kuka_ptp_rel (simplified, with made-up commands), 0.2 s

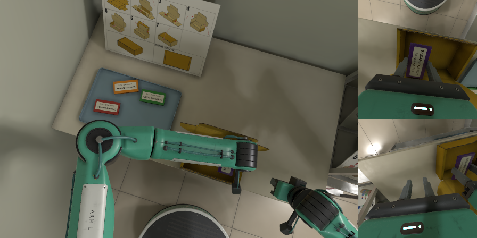R joints 47 37 -51 123 53 -103 65, 516 -146 962, 24 10 -96, 0 99 10, 30. L joints 87 21 -104 98 85 -75 79, 546 23 914, 0 -1 -100, 0 100 -1, 51. Torso joints 678. Base. Camera 443 180 1798, 21 6 -98, 30 -95 1

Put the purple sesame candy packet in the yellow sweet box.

L: PTP_REL {A1 -0.09, A2 -0.04, A3 -0.04, A4 -0.07, A5 -0.03, A6 0.03, A7 -0.57}
L: GRIP(39.9)
